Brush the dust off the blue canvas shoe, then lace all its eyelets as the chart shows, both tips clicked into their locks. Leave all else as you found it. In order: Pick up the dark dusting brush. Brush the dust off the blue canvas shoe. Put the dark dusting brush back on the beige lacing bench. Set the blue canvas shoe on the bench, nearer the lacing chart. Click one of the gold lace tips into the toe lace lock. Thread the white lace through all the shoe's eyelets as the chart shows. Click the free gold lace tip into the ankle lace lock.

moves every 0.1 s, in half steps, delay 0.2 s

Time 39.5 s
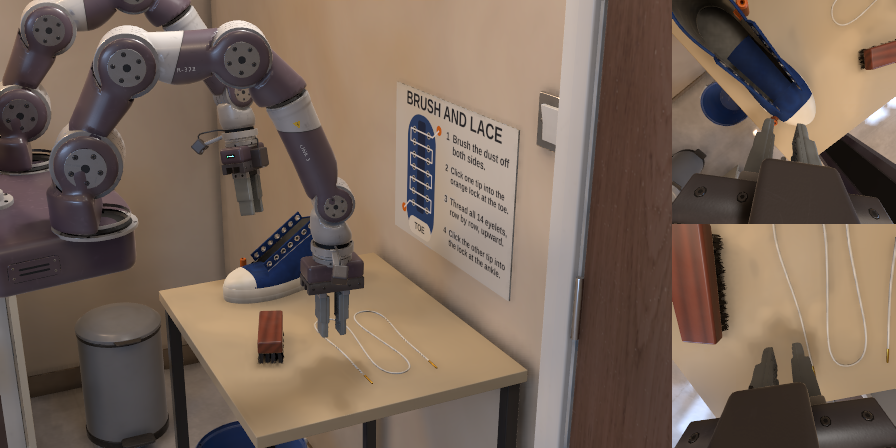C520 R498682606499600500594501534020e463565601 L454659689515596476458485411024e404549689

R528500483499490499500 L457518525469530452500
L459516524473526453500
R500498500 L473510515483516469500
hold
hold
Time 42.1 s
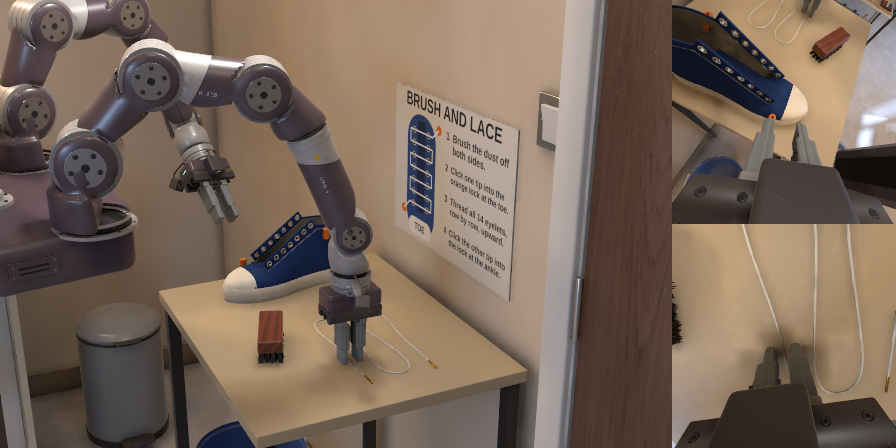C520 R504696608500600500592500539016e469578603 L442665696541569440426487434024e395564709

R499498499
hold
hold
hold
hold
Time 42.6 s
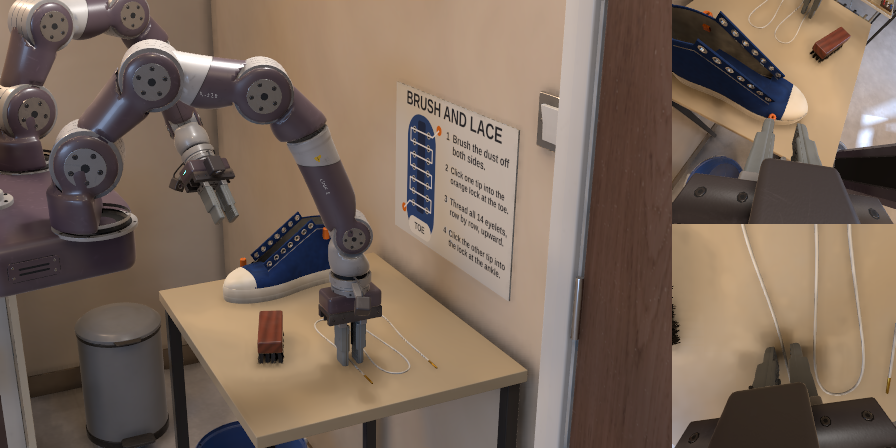C520 R504697608500600500592500539016e469578603 L442665696541569440426487434024e395564709

hold
R499498501500500500491
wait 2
R499498499
R499498499500500500495
hold
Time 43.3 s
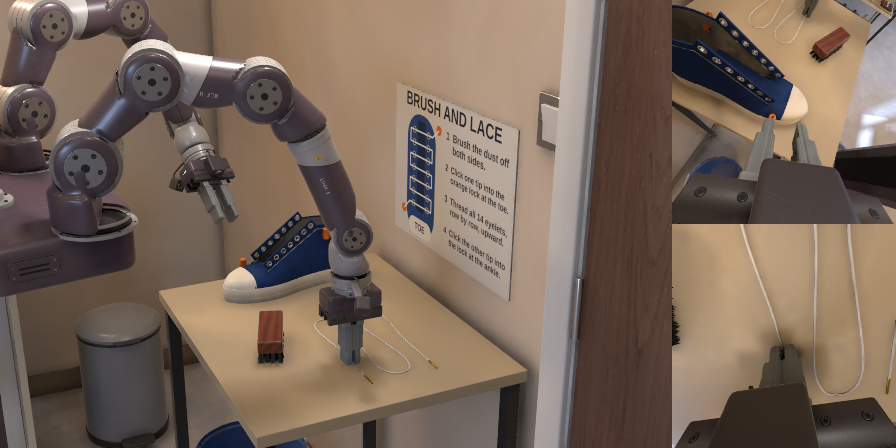C520 R504697608500600500592500539004e469578603 L442665696541569440426487434024e395564709

hold
hold
hold
hold
hold
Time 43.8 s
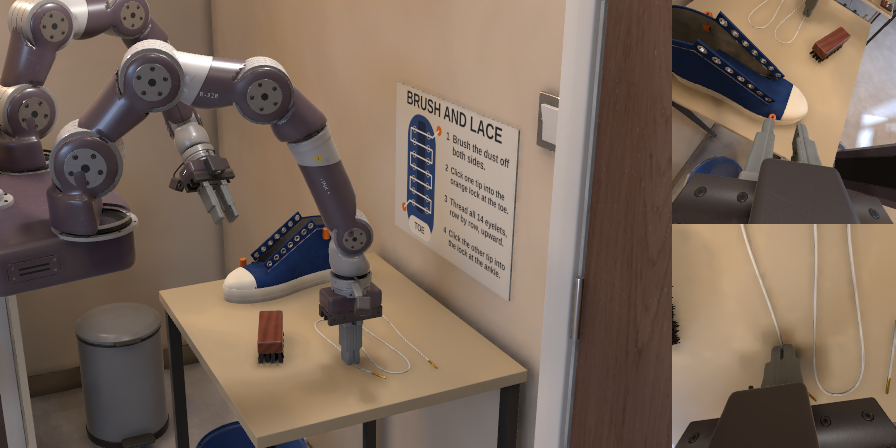C520 R504697608500600500592500539002e470578603 L442665696541569440426487434024e395564709

hold
R484462501
R470426504
R463412508
R465414510
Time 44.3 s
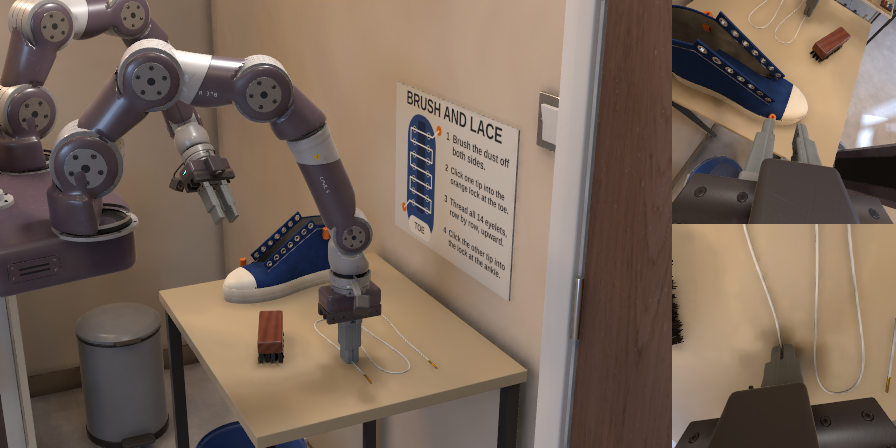C520 R503694608500600500592500539002e468576603 L442665696541569440426487434024e395564709

R463424514
R460436520501506501500
R462454524506528500500
R466470525510554501500
R466484528511566503500
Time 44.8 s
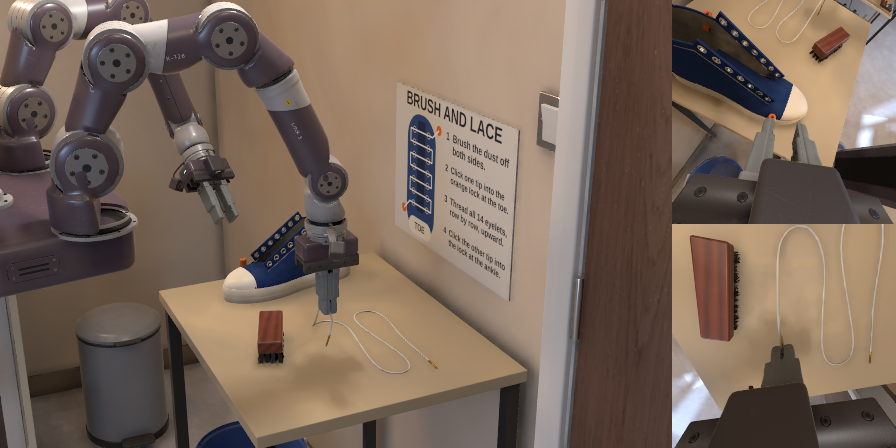C520 R494673612501600500593499537001e456557603 L442665696541568440426487434024e395564709

R464490532514568503500
R464494535516568504500
R463494536514568506500
R463494536514566509500
R463496536515566510500
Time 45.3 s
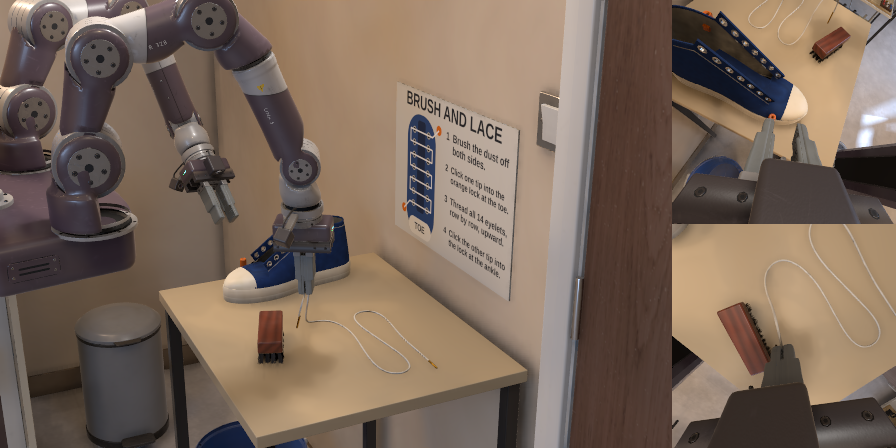C520 R485668620503599511598499481001e449551604 L442665696541568440426487434024e395564709

R463496536515566510500
R463496536517566511500
R463496536517566511500
R463494536517566514500
R462494538517566517500
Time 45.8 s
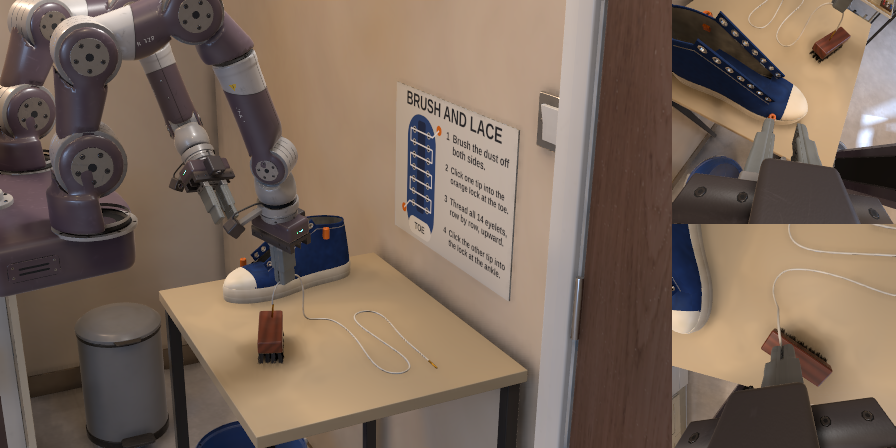C520 R475668630505597522568513428001e443549606 L442665696541568440426487434024e395564709

R464496538518566519500
R464496538518564519500
R463494536518562521500
R462494535520562523500e483500508
R463496536520564523500e491496514 Le500500500
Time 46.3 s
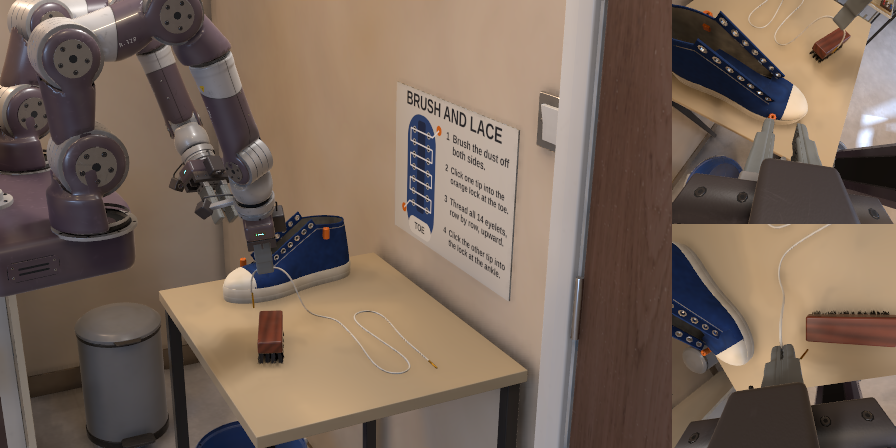C520 R466667641507594533512532406001e435550608 L442665696541568440426487434024e395564709

R464496538518562524500
R464496538518560527500
R463494536520560528500
R464494535520560528500
R470496538521560530500
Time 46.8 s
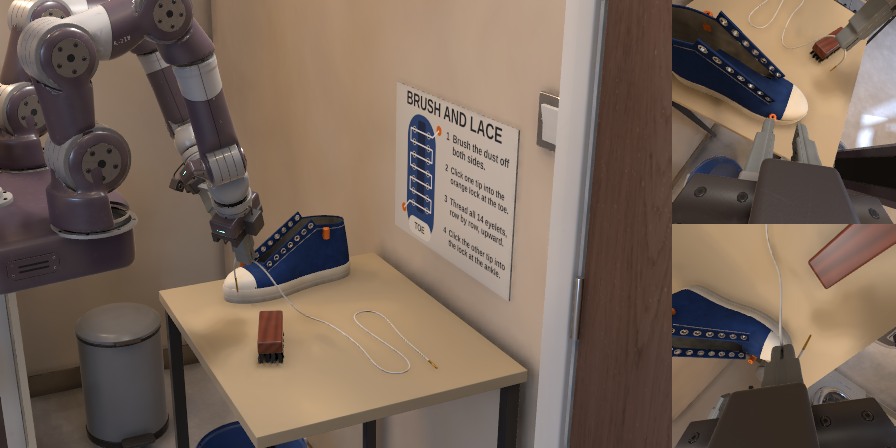C520 R456666651509590544452542423001e430550610 L442665697541568440426487434024e395564709

R477496542520554528500
R483496551513534518500
R488498556
R495498564 L500504494
R501498566 L503508489
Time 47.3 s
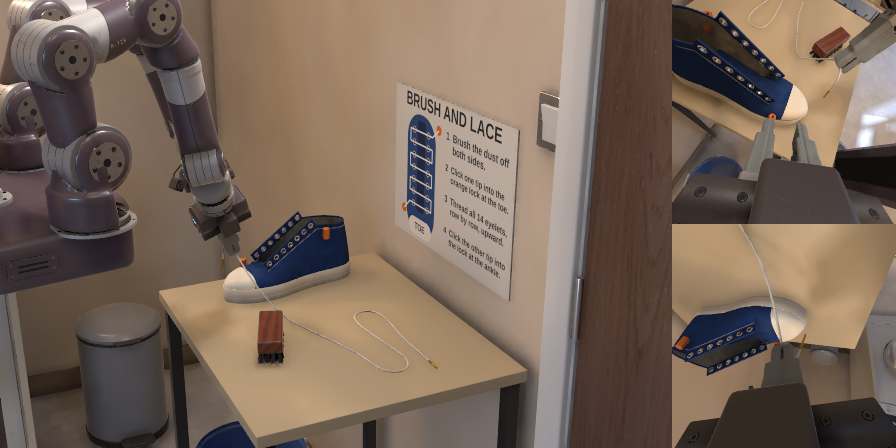C520 R449665663511584552414534463001e426552614 L442665696541569440426487434024e395564709

R507498567 L506510489
R507498561 L506510489
R503496540 L506510486501502501500
L504508487
L501502490
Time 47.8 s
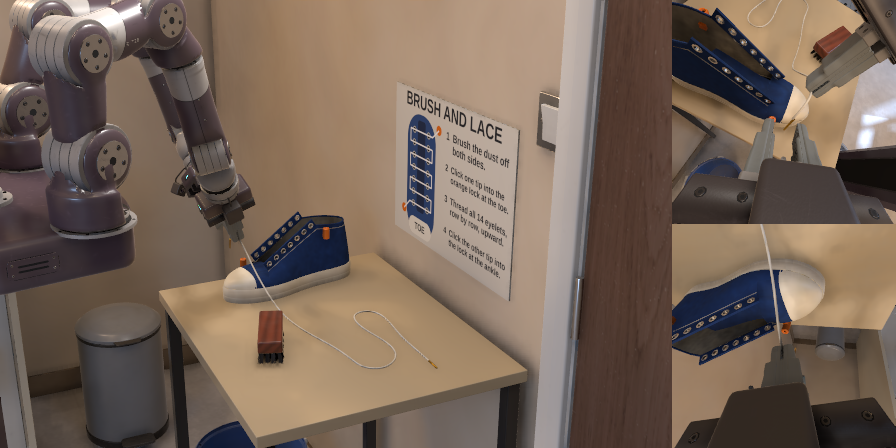C520 R450665680511584553413534464001e426555624 L443667695541569440426487434024e396566709

hold
L499498499
hold
hold
hold
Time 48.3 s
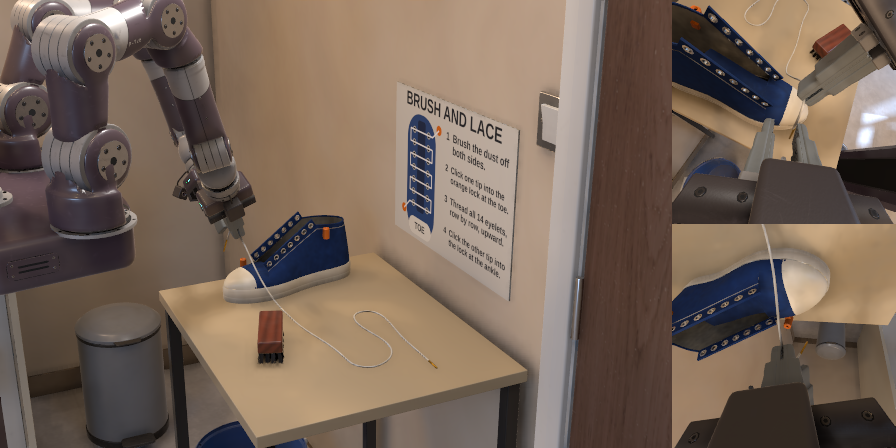C520 R450665682511584553413534464001e426555625 L444668693540569440426487434024e397566708

R500500497 L500498497
hold
R500498497
hold
hold
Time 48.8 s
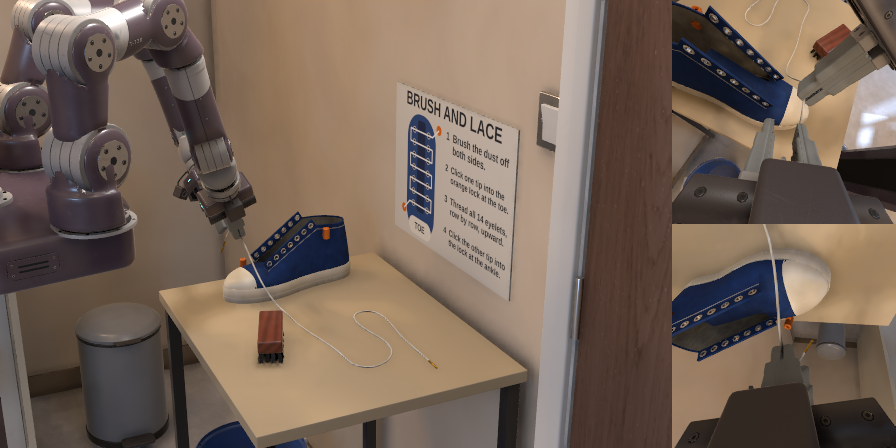C520 R450665682511584553413534464001e426555625 L444668693540569440426487434024e397566708

hold
hold
hold
hold
hold
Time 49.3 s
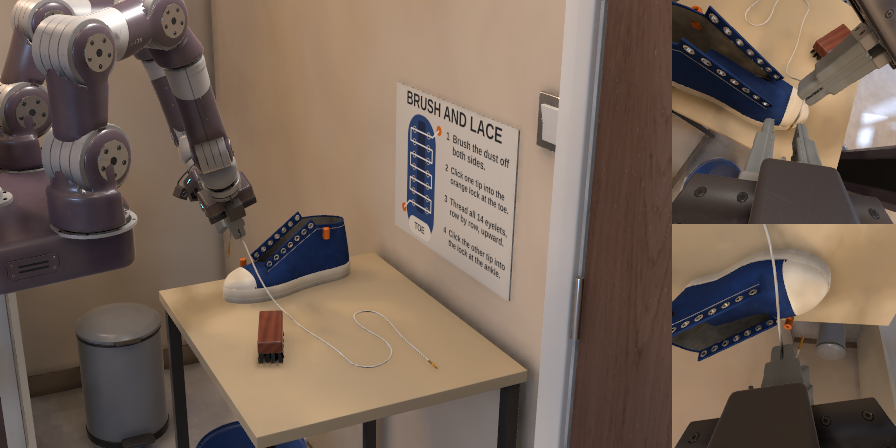C520 R450665682511584553413534464001e426555625 L444668693540569440426487434024e397566708

hold
hold
L499512482497500500500
L499524467494500503500
L502520467
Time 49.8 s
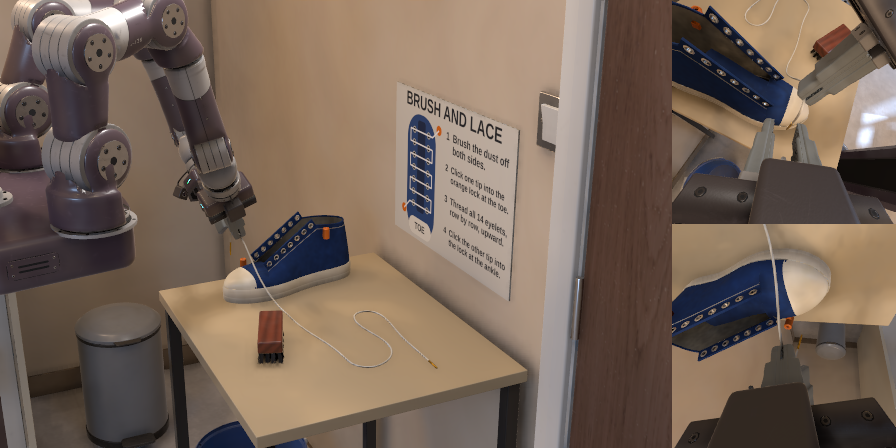C520 R450665682511584553413534464001e426555625 L444668693540569440426487434024e397566708

L506508477
L507502482
L509500483
L506500489
hold
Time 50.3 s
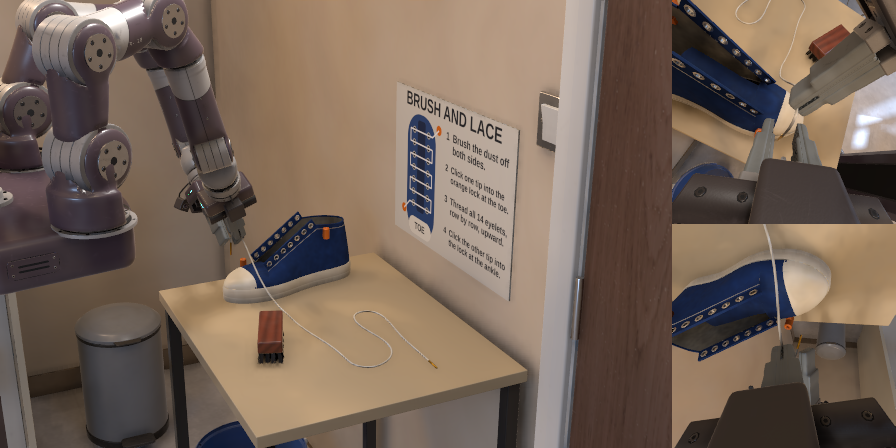C520 R450665682511584553413534464001e426555625 L445673686539568438426484435024e400570706

hold
L499498499499500501487
hold
L499498499
hold
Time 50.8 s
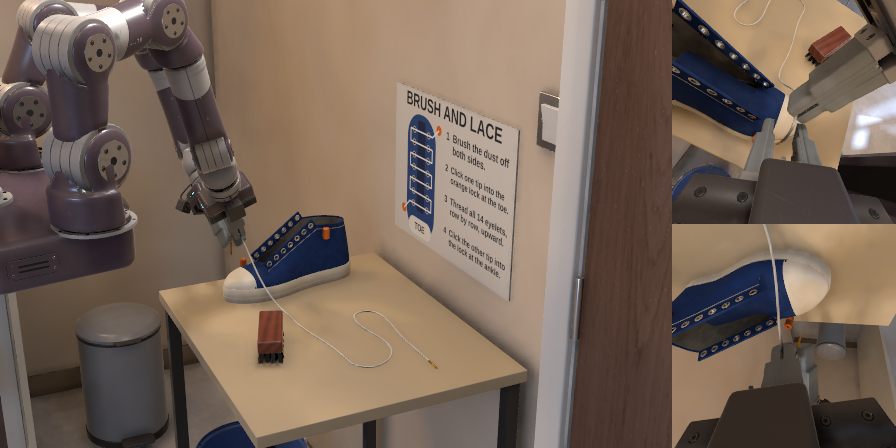C520 R450665682511584553413534464001e426555625 L446673685539568438426483435019e401570705

L499498499501500499489
hold
hold
hold
R499498499500500500513
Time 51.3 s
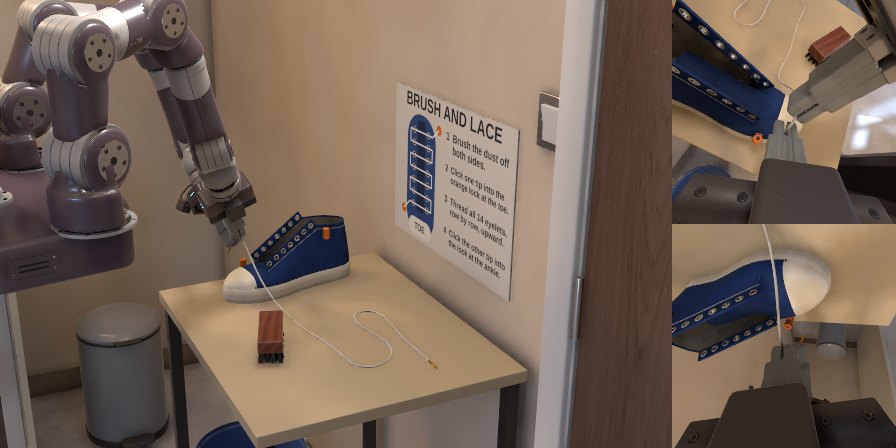C520 R450665682511584553413534464001e426555625 L446673685539568438426484435002e401570705

hold
hold
hold
R502496487501500501500
R507488468504502504500
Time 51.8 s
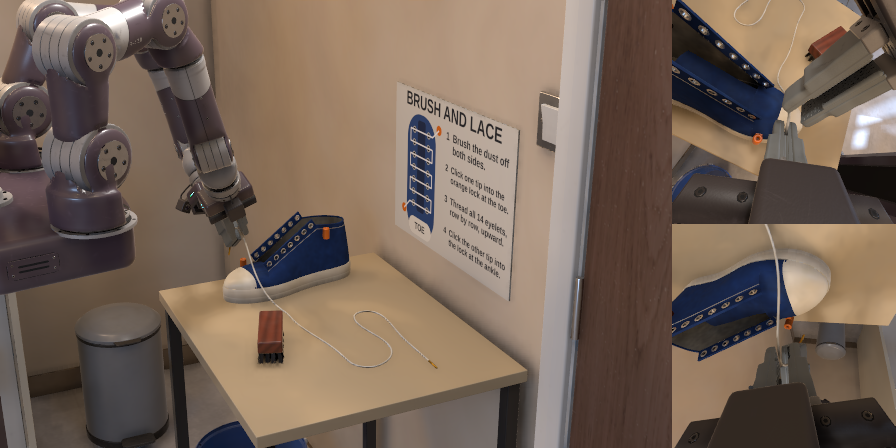C520 R450665682511584553413534464014e426555625 L446673685539568438426484435002e401570705

R512500460511506517500
R513534468522510537500
R514562475529514550500 L503500500500502497500
R514568477531514554500 L510504504503508492500
R510552482524510544500 L514504506506514489500
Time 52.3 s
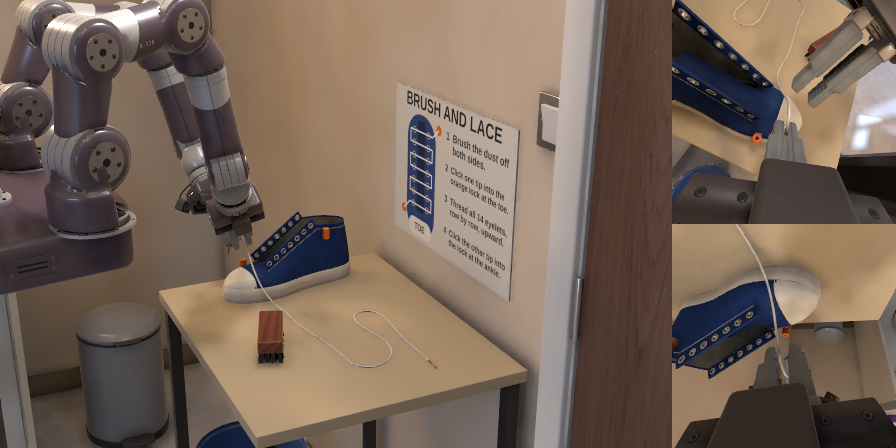C520 R453669675498578562406521471014e435556623 L446673685540568438426484435002e401570705

R503524489513506521500 L514504506506516486500
R497504494 L511504506506516486500
L508504506506514486500
L508502506506510489500
L506500503503506494500
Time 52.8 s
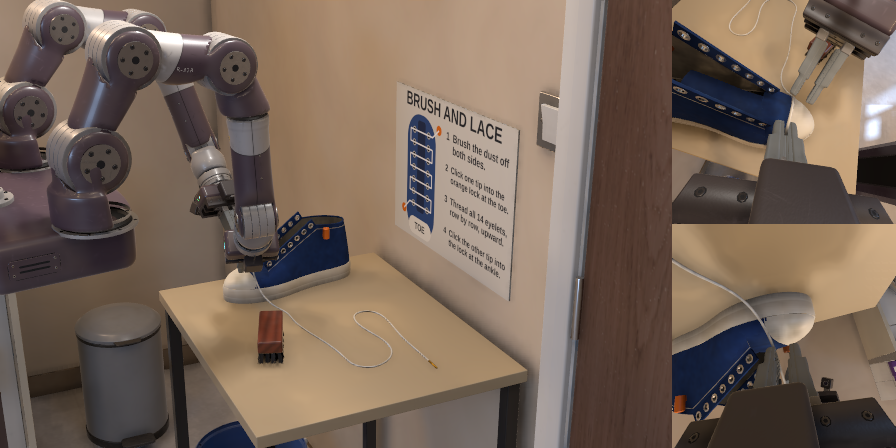C520 R455678671485567573402500479014e453572622 L450674687539566436417496445002e403574706

hold
hold
hold
hold
hold
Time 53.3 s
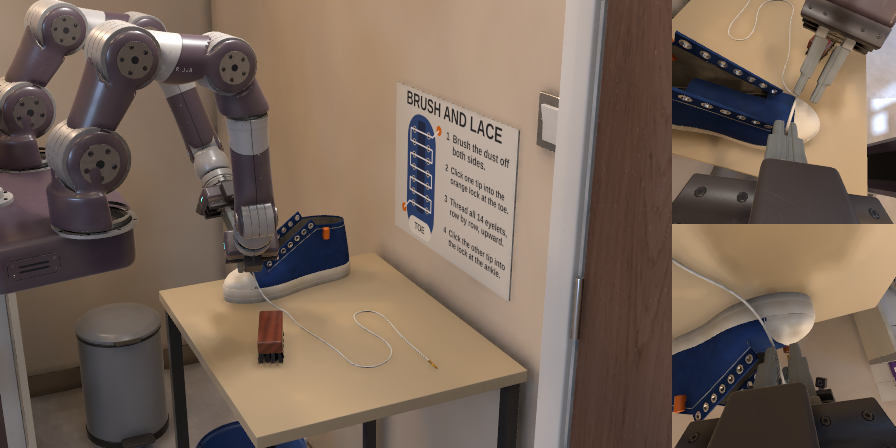C520 R455678672485567573402500479014e453572622 L451675687539566436414500448002e403575706

L499500499
R497498500
hold
hold
hold
R510476470499496496500 L500500497499500499500
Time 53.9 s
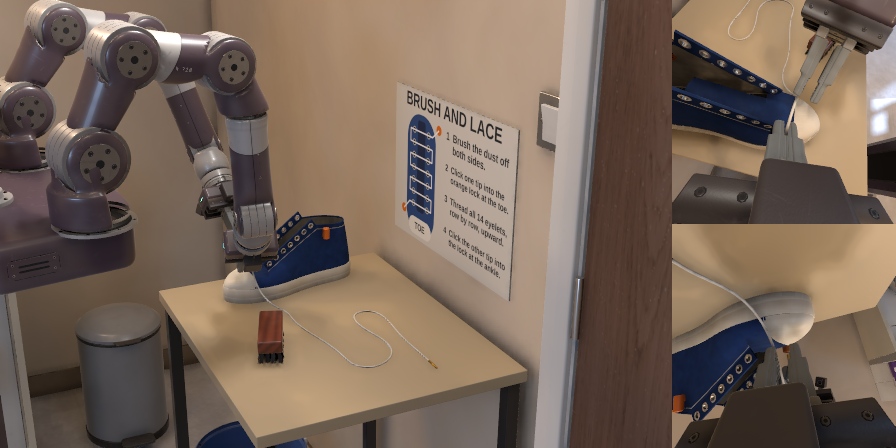C520 R455678672485567573402500479014e452572622 L451675687539566436414500448002e403575706

R523458446499490487500 L501502496497498497500
R536468445497476475500 L501504496
R544490456495460460500 L500506497499500499500
R551500464495454455500 L499508499
R554502466493452453500 L497510500
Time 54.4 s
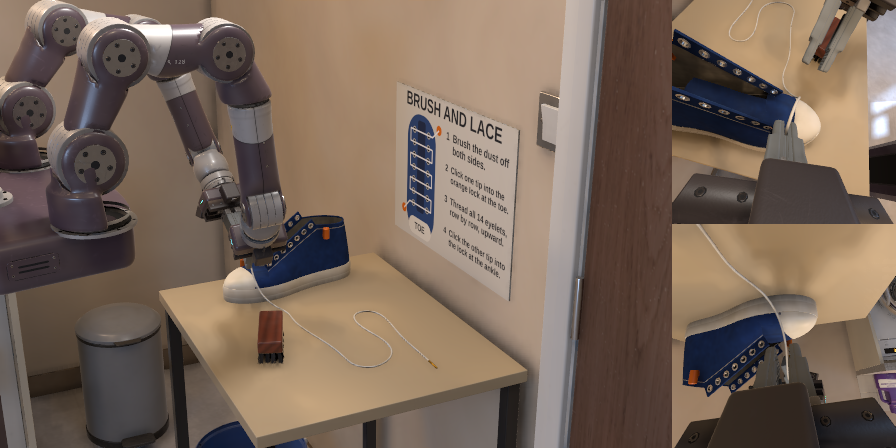C520 R461672662485570570407514467014e453565615 L451676687540565435415500448002e403576707

R553502465492450455500 L499508499
R551502464492450458500 L499508499
R551502464492450458500 L499510499
R553502465493448459500 L499514499
R553502465490446462500 L499518499
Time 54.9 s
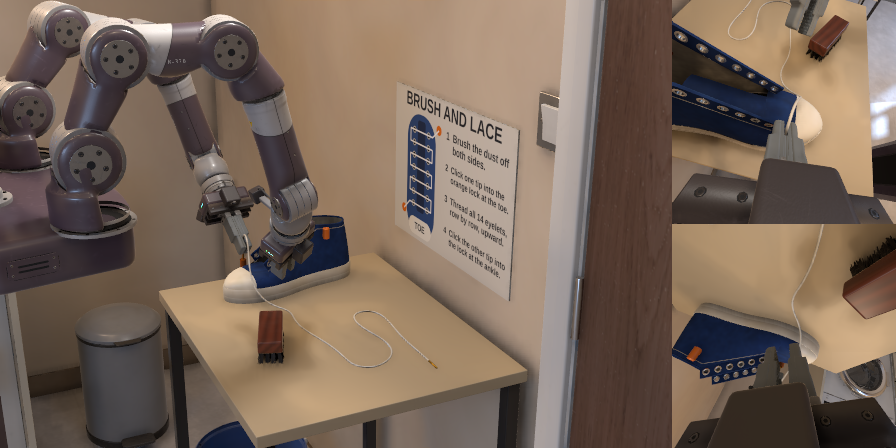C520 R475673653487580559443543430014e456564610 L451677687540564434415500448002e404578708

R554502466489446463500 L500518497
R555504465490444465500 L500518497
R554504464492444466500
R553504465490444467500 L500510497
R554502466489442469500 L499504496
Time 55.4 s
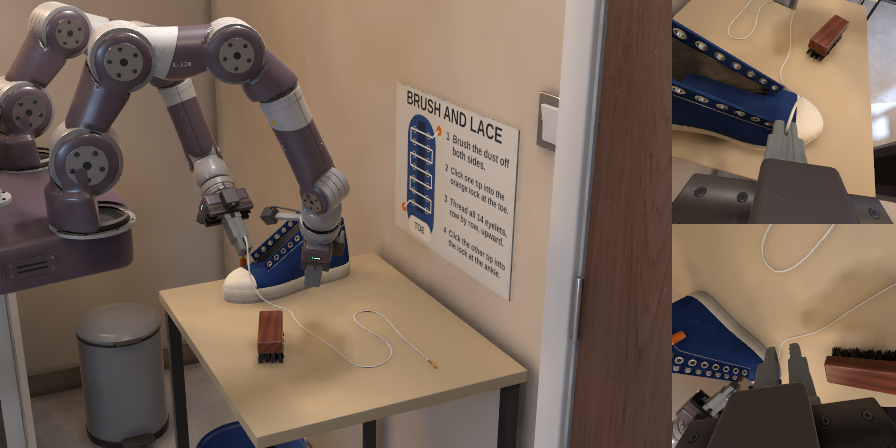C520 R489674643490588547501547412014e459564607 L451678687540563434415500448002e404580708

R553502465487440470500 L499498496
R551502464489440472500 L499492499
R550502462489440474500 L499490499
R550500462489440474500
R551500464489440477500
